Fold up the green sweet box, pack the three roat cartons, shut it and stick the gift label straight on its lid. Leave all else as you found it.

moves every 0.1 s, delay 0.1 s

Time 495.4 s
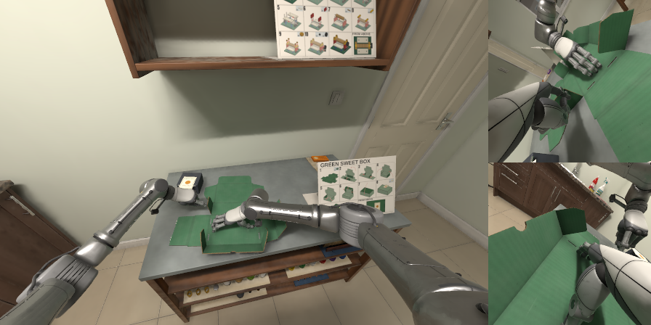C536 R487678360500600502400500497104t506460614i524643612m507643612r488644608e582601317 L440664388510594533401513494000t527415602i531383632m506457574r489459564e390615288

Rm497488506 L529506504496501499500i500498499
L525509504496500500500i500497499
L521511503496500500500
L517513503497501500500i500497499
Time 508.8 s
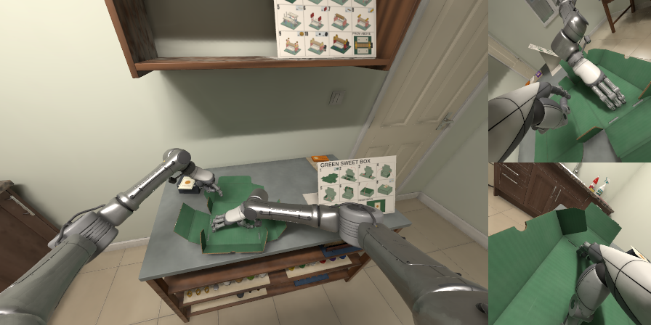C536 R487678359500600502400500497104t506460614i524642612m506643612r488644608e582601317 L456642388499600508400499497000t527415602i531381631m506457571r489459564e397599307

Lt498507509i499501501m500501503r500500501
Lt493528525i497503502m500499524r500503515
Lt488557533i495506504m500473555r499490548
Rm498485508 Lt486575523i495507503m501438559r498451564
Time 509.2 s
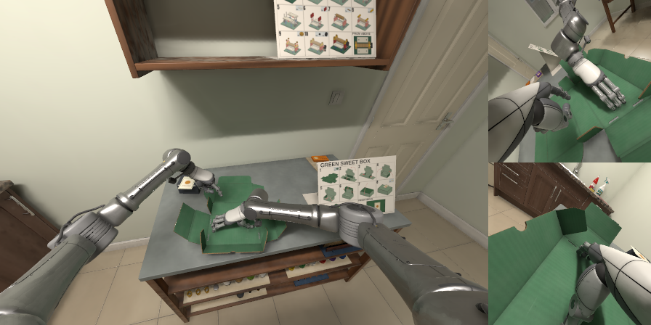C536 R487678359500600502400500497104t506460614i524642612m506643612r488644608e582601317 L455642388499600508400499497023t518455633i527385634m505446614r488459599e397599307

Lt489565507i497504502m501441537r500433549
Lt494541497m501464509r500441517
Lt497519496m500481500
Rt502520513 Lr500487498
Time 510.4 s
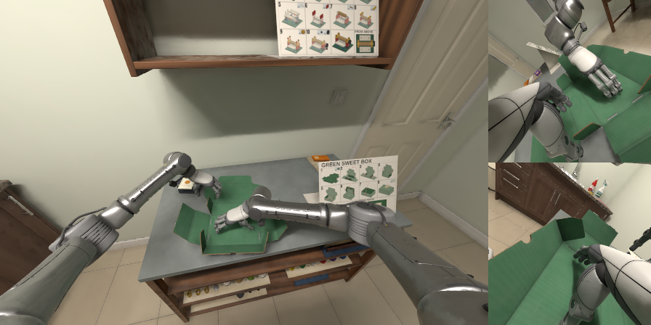C537 R490670353499600500400499497104t507474626i524630622m506632621r489630620e589598315 L455648386499600508400499497066t512490634i525406636m506409635r488408632e397601305

R506494488t500501500i500497503m500496504r500498501 L500515499t502490500i500510500m500511500r500511500
R505499490t499500500i500501500m500501500 L500515500t502490500i500510500m500511500r500511500
R503509494t499509504i500497501m500499500r500499501 L500514500t502491500i500510500m500511500r500511500
R501517497t500499499i501499501m500498501 L501513499t501491500i500511500m500505500r500505500
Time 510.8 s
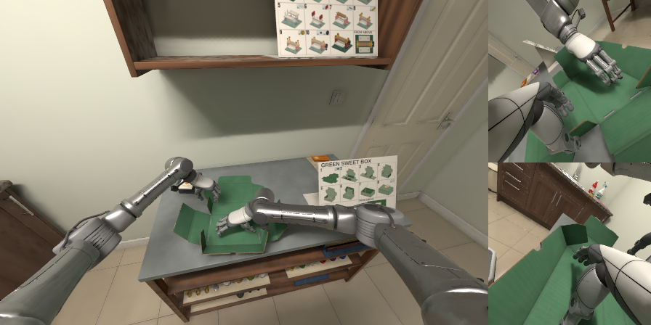C537 R492672349499600500400499497104t507477628i524628624m506631623r489629621e592599313 L455654387499600508400499497041t514478634i525419636m506423635r488422632e399603304

R500517499t499499499i500498501m500498501 L500514498t500498500i500506500m500504500r500505500
R500514499t499495497i500502499m501500500 L500514498t500497500i500505500m500502500r500504500
R502514499t500499499i500501500m500500501 L500514499t500501500i500502500m500501500
R503517499 L501513500t500494499i499504499m500502499
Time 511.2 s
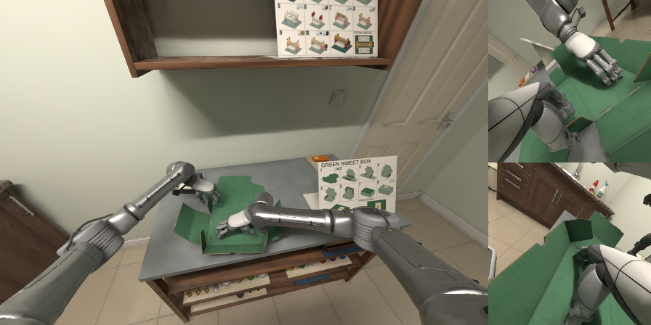C536 R491675351500600501400500498104t507473625i525629624m507629623r489630621e591601314 L455661387499600508400500497034t514475634i525426636m506426635r488426632e401605305

Ri500499501 L501512500t500498500i500501500m500501500
L500509501t500497500i500502500
Rm499499503 Lt500492498i500505499m500503499
Rt500499500 Lt500500501i500499500m501500500
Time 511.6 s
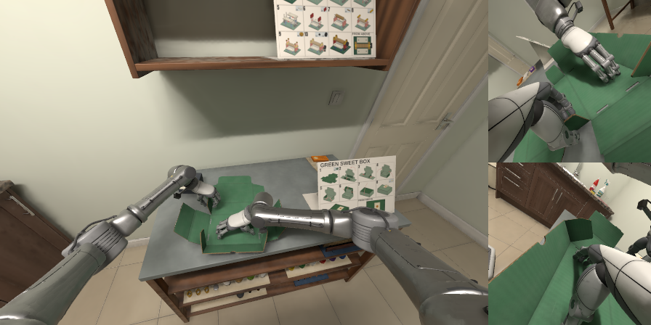C536 R491675351500600501400500498104t507473625i525629624m507630623r489630621e590602314 L455663388499600508400499497026t515470634i525429635m506427635r488426632e402606305

Rm499499504 L500500501t500501500i500500501m500501500r500502500
Lt500500501i500503501m500503501r500505500
Lt501496500m500504500r500506500
Rm498500503 Li500507499m500505500r500506500
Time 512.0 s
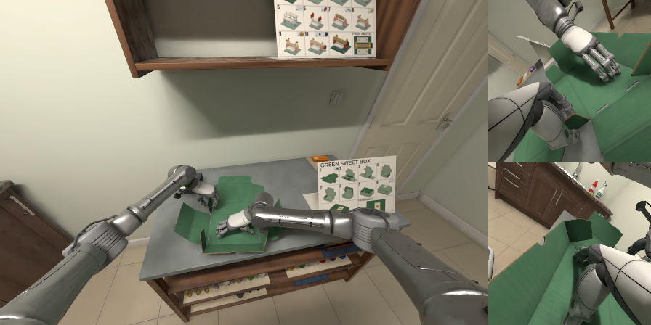C536 R491675351498600502400498498104t507471625i525628625m507628625r489630621e590602314 L455663388499600508400499497020t516468634i525432636m507431635r489431632e402606305

Rt500502501m498501503 Lt501496500i500507499m500505500r500506500
Lt501496500i500506500m500505500r500506500
Rt500503501 Li500504500m500505500r500506500
Rm498501503 Lt501496500i500505500m500505500r500506500
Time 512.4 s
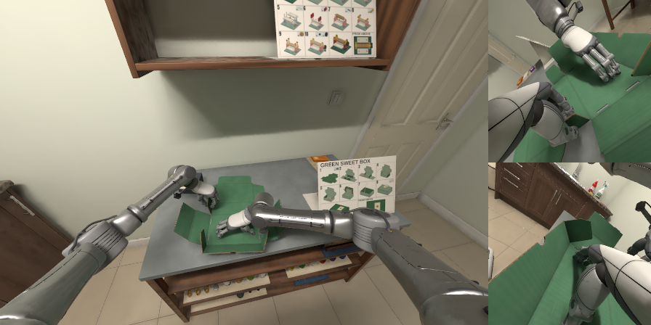C536 R491675351499600502400499498104t507473625i525628625m507629625r489630621e590602314 L455663388499600508400499497009t516464634i525439635m506437635r489439632e402606305

Lt501496500i500505500m500505500r500506500
Lt501496500i500505500m500505500r500505500
Lt501496500m500505500
Lt500498499m500500499r500503499
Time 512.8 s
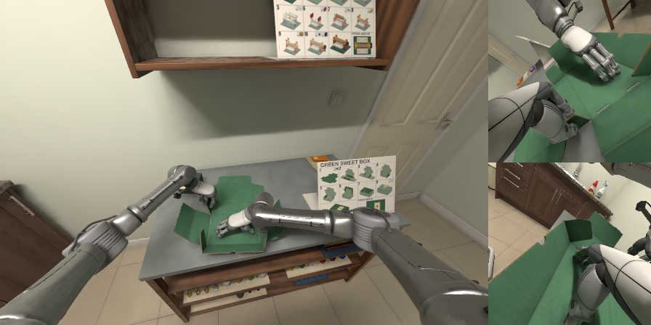C536 R491675351499600502400499498104t507473625i525628625m507630625r489630621e590602314 L455663388499600508400499497002t517461634i525443636m506443636r489444632e402606305

Rm497500503 Lt501492497i499505498m500501499r500503499
Rm497500502 Lt501486495i498508496m500502498
Rm497499502 Lt501484494i498509496m500503498r500503499
Lt501484494i498509496m500503498
Lt501484495
Lt501485494
Rm496499503 Lt501485494m499503499r500504498
Lt501485494
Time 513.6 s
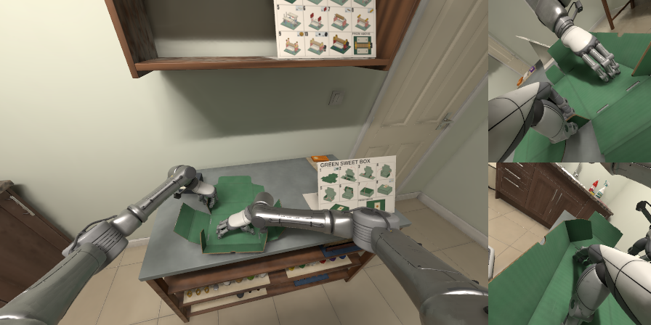C536 R491675351499600502400499497104t507473625i525628625m507630625r489630621e590602314 L455663388499600509400499498000t517459633i525444635m506444634r488445631e402606305

L500499499502500500500t501485495
L501498496505500500500t501485495r501503499
L501497493508499500500t501484495
Rm496498503 L501497491509499500500t501484494
L502497489511500501500t501484494
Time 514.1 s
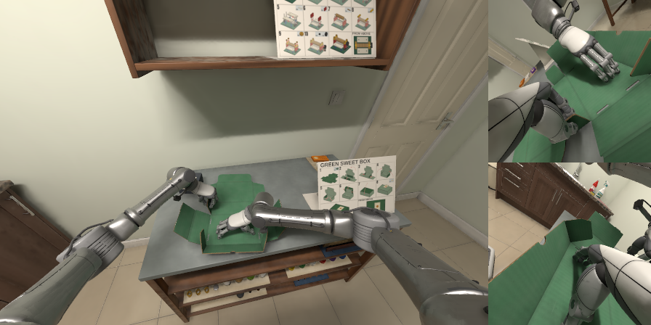C536 R491675351499600502400499497104t507473625i525628625m507630625r489630621e590602314 L456662386499598518400500497000t517459634i525444635m506444634r489445632e397610299

L503497486513500501500t501485495
Rt500500501 L502498484513500500500t501485495r500504498
L502499483512500500500t501484494
Rm496498502 L501501483512500502500t501484494i498508497
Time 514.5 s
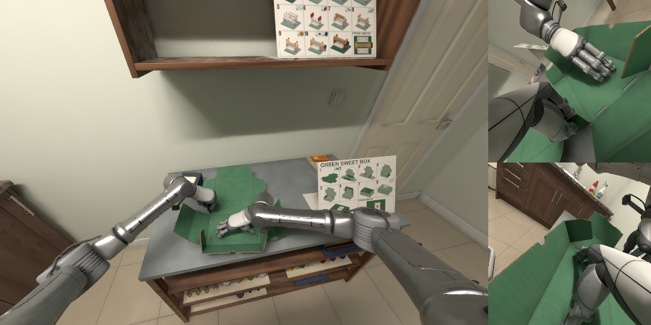C536 R491675351499600502400499497104t507473626i525628625m507629625r489630621e590602314 L457661382498594534400499497000t517460634i525445635m506444634r489445631e391615289

R503518499 L502503483511500504500t501483494m500502499r500502499
Rt500500499 L502502487507500503500t501483494
L501502492t501483494
Rm496500503 Lt501483494
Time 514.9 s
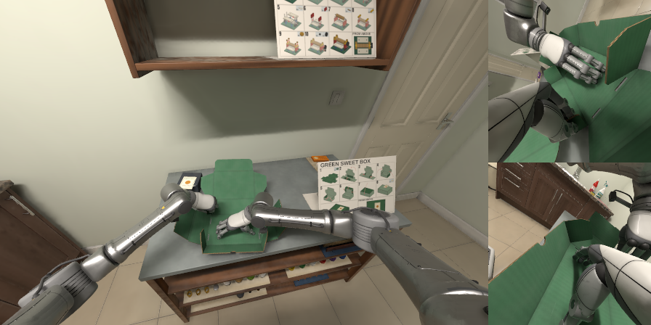C536 R491675351499600502400499497104t507472625i525628625m506628624r489630621e590602314 L457661378495588547400496497000t517460634i525445635m506444634r489445631e389619282

Lt501484494
Rt500501500 L500502497500500500500t500484494
L501504493503500503500t500484494
L501506487507501506500t500483494
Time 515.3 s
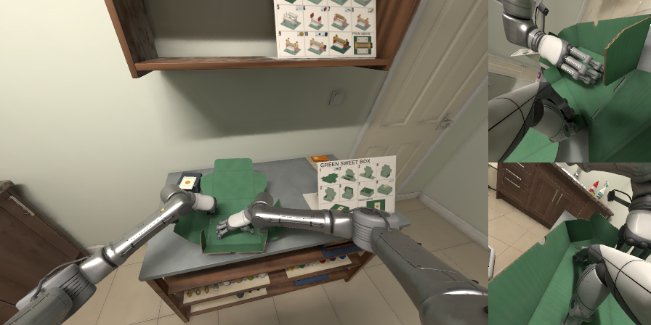C536 R491675351499600502400499497104t507473625i525628625m506629624r489630621e590601314 L457661377494587549400495497000t517460634i525445635m506444634r489446631e389620281

L502508484508501507500t500483494
L502509484508501507500t500483494r500501500
L501511485506500505500t500484494
Rm496498504 L501512486504500503500t500484494m500501500
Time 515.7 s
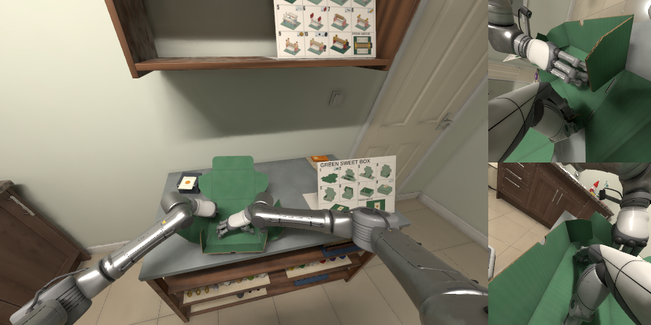C536 R491675351499600502400499497104t507473625i525628625m506630624r489630621e590601314 L457663372487580559401486497000t517459634i525444635m506445634r489446631e389624274

L500513487502500501500t500484494i498509496
L500514489t500484494r500502499
L500513490497500498500t500484494
L499511492492499495500t500484494
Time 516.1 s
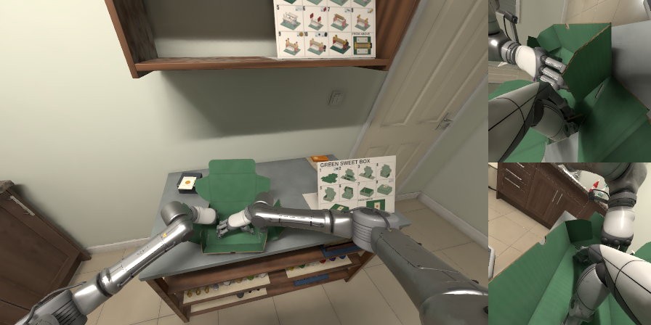C536 R491675352499600502400499497104t507473625i525628625m506629625r489630621e590602314 L457667369487578561401486497000t517459634i525444635m506444634r489446631e389627270

L498510494490499493500t500484493r500501500
L498509495491499492500t500484494r500501500
Rm496497503 L498508496491500493500t500484494
L498508497491500494500t499484494r500503499
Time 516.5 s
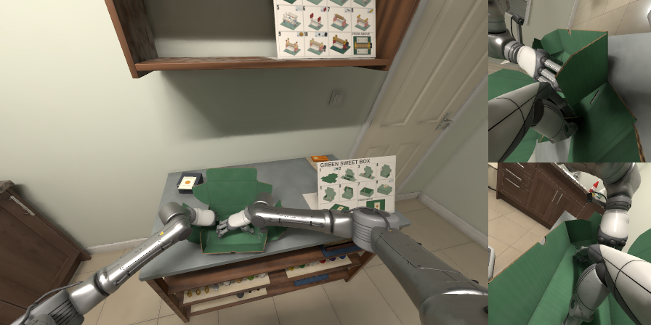C536 R491675352499600502400499497104t507473625i525628625m506629625r489630621e590602314 L457670367495585552400496497000t517459634i524445635m506444634r489444632e387625271

L498507497t499484494i499508497
Lt499484494i499507497
Lt499484494
Rt500499500 Lt499484494
R502517499t500501500i500499501m498496503r500498501 Lt499484494
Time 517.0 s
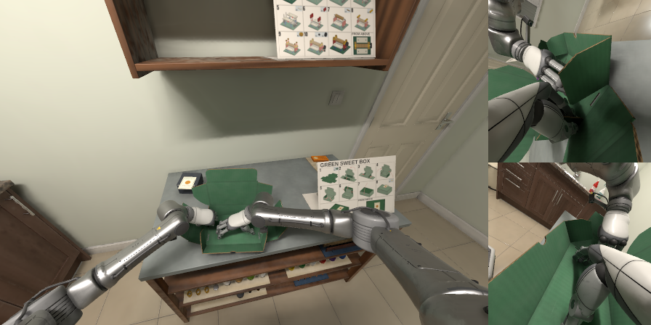C536 R490675351498600502400498497104t507472625i525628625m506629625r489629621e590602314 L457670367498587548400499497000t517459634i525445635m506444634r488444632e386624272

R504509499t501506501i500495503m500494504r500495504 Lt499484494
R506498499t501510504i500492506m500492506r500491506 Lt499484494
R504487500498500495500t501511505i500490507m500486508r500490507e501486508 Lt499484494
R503475500499500490500t501512506i500488507m500484508r500489506e496477515 L498506496498499500500t499484495
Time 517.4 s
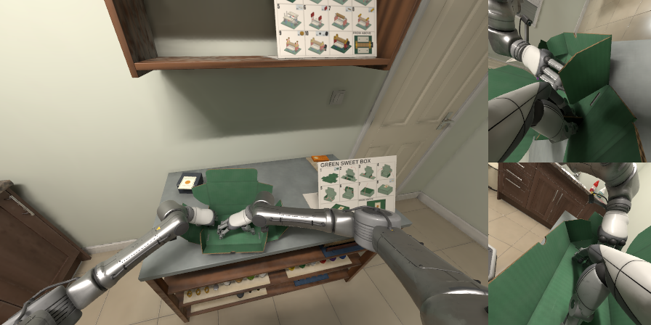C536 R492672350502600500400502497104t508481628i525621630m506624630r489621627e591599314 L457670366498588548400499497000t517459634i525445635m506444634r488444632e386623271

R505460500500500490500t501507504i500492504m500486505r500489504e500471516 Lt499485495m500503499r500504498
R508450498t500502501i500493503m500495503r500494502e509469512 Lt498485494
R511447493500500503500t500497498i500495501m500496501r500496501 Lt498485494
R514450484500500509500t500501500i500496501m500497500r500498500 Lt498485494
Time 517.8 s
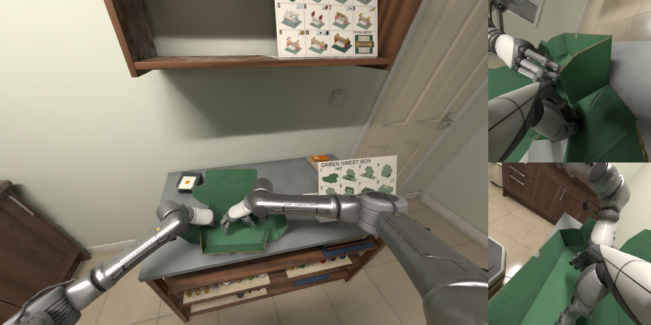C537 R496654350509600501400509497104t508487631i525611635m506612636r489611631e596588318 L457670365498588548400500497000t517459634i525445635m506444635r488444632e386623270

R515466469499500509500t500504502i500498500 Lt498485494
R513484455499500506500t500504502 Lt498485495
R509500447t501504502 Lt498484495
R506509445 Lt498484495i498507498r501503499
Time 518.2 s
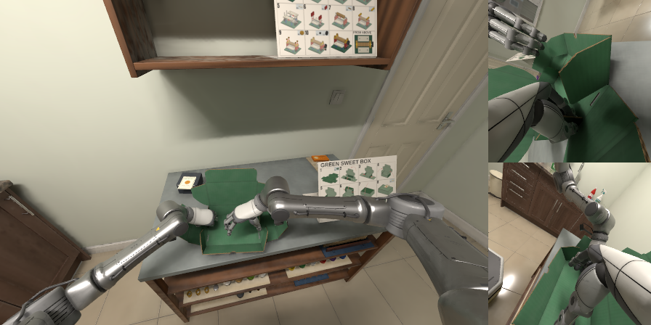C536 R500645334499600501400499497103t509490633i525609635m506609635r489609631e609588310 L457670365498588548400499497000t517459634i525445635m506444634r488444631e386623270

R503517447t500506501i500496501m500498500 Lt498484494
R502524451t500499500i501500500m500500501 Lt498485494
R500536465t500501500i500501500m500501500 Lt498485494r500504498
R500546481t499504501i500498500m500499500 Lt498485494i499507497
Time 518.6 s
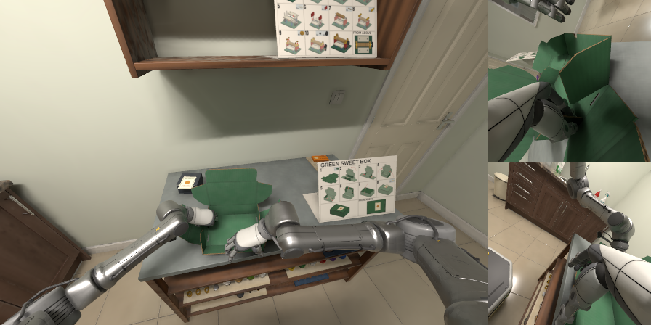C536 R501655315499600500400499497100t509492634i525608636m506609636r489609631e612600301 L457670365498588548400499497000t517459634i524445635m506444635r489444632e386623271

R499535500t500512503i499493502m500496500 Lt498485494
R499513514t500516503i499490502m500494501 L499506498t497484494r500503499
R499496520t499495498i500504499m500502500 L499506498499500500500t497484494
R500491518t499491497 Lt497484494
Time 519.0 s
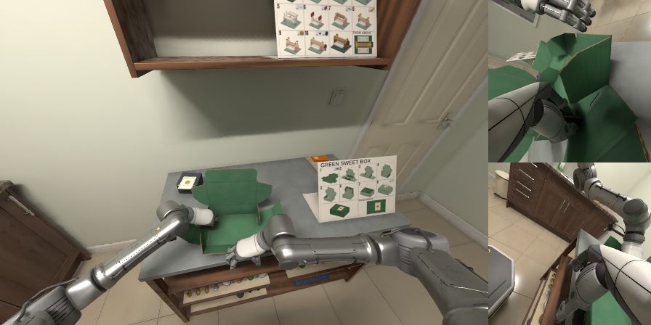C536 R501663319499600500400499497089t510500635i524604636m506606636r489609631e610602300 L457670365498588547400500497000t517459633i525445635m506444634r489444631e386623271

R500491516 Lt497485494
R500493515 Lt497485494
R499495516r498499500 Lt497485494
R499496517 Lt497485494
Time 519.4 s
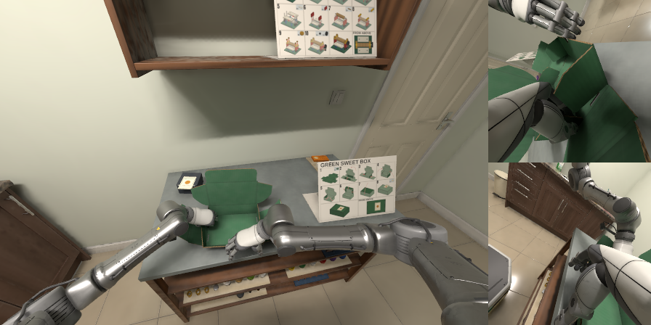C536 R501660325499600500400499497099t509494633i525609635m506609635r490610631e609598304 L457670365498588547400500497000t517459633i525445635m506444634r489445631e386623271

R499497518r498499501 L499506497504500500500t497485494
R499499517 L499507496511500500500t497485495
R499500512r498499501 L499507495515500501500t497485495
R500501505 L499507495515500501500t497485495m500503498
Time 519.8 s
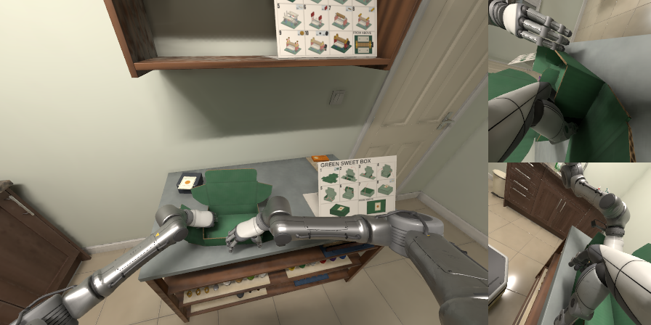C536 R501660332499600500400499496099t509494633i525609635m506609635r490610631e608595307 L457670365498581558400500497000t517459633i525445635m506444635r489444632e386627265

L499507495513500501500t497485495r500504498
L499507496511500501500t497485495
Rr497498500 L499507497510500501500t497485494
R500501500 L499507497509500501500t497484495i499506498r500503499
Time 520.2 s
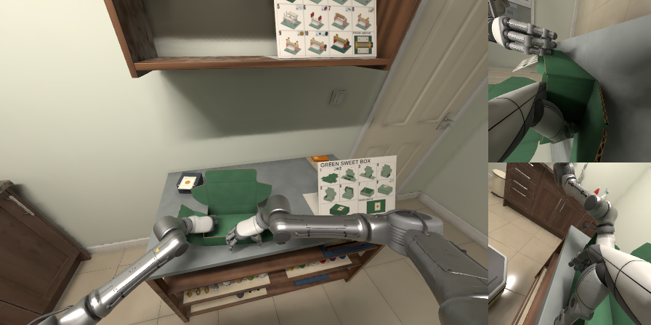C536 R501660332499600501400499496099t509494633i525609635m506609635r489610631e608595307 L457670365498569572400500497000t517460634i525446635m506444634r488445631e388631257

L499507498506500500500t496484494m500502499
Lt496484495
L498507498t501484494i498508496
Rr498499501 L498507498503500501500t501484494
Lt501484494
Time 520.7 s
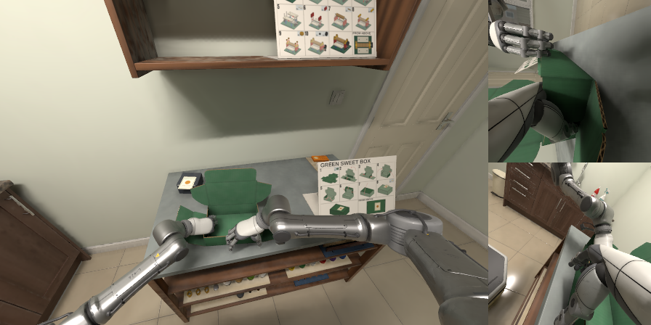C536 R501660332499600500400499496099t509494633i525609635m506609635r488609631e608595307 L457670365497568573400500497000t517459634i525445635m506444634r488445631e388632255

Lt501484495
R501501499t500502500i500499500m500499500r499498500 Lt501484495
R506498492500500499500t501506500i500495500m500496500r500495500 Lt501484495
R515493484502500499500t501509500i500492500m500492500r500492500 Lt501484494
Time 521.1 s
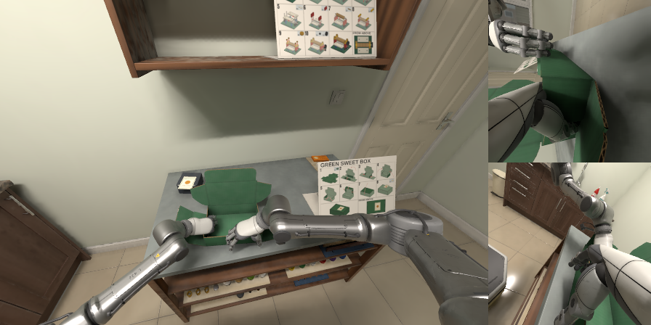C536 R502659331499600501400499496094t510497633i525606635m506607635r488608631e609595307 L457670365497568573400499497000t517459634i525445635m506444634r488445631e389632255

R529488481506499500500t502510500i500490500m500490500r500490500 Lt501484494
R542485483510498500500t501506500i500490500m500489500r500490500 Lt501484494
R549484489511498500500t501505500i500495500m500495500r500495500 Lt501485495
R551484495511498499500t500502500i501500500m501500500r500496500 L499507499503500500500t501485495
